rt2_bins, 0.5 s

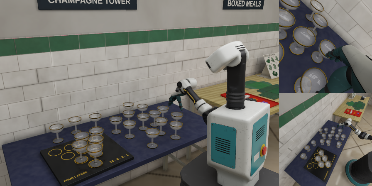R 645 -488 165, 1 0 -100, 99 -11 1, 96, tips 15 -12 123, 21 104 125, 4 106 126, -12 107 122, -28 105 102. Base. Camera -295 816 825, 67 -67 -33, -71 -71 0

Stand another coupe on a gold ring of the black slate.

0 123 124 105 128 128 130 0 128 128 128 128 128 128 128 128 128 128 128 128 128 128 128 128 128 128
